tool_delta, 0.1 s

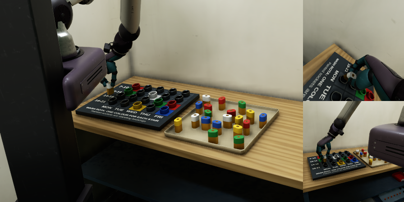R -211 523 1461, 0 100 0, -84 0 54, 15, tips 15 31 124, 24 61 125, 6 62 125, -10 43 56, -22 42 51. Camera 629, -3 39 92, 100 9 0

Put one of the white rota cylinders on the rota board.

R499496510500500500485t500511497i499494498m500495498r500500500l501499501
